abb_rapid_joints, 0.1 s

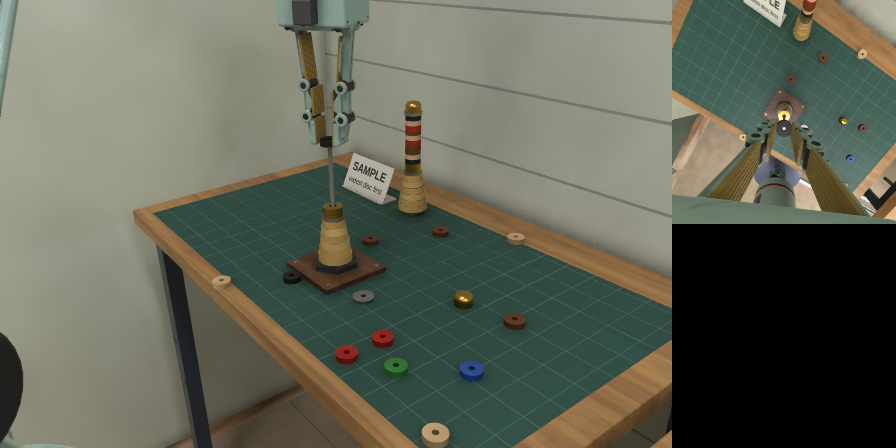R joints 65 20 105 0 55 0, 314 -615 1060, 0 0 -100, -91 -42 0, 28. Torso joints 8. Camera -501 -74 1343, 75 -50 -42, -57 -82 -4
MoveAbsJ [65.2,20.2,104.6,0.2,55.4,0.0], vmax, fine, tool0;
g_MoveTo 28.4;
Set_torso [7.7];

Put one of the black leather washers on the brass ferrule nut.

MoveAbsJ [65.2,21.5,106.5,0.2,52.1,0.0], vmax, fine, tool0;
g_MoveTo 19.1;
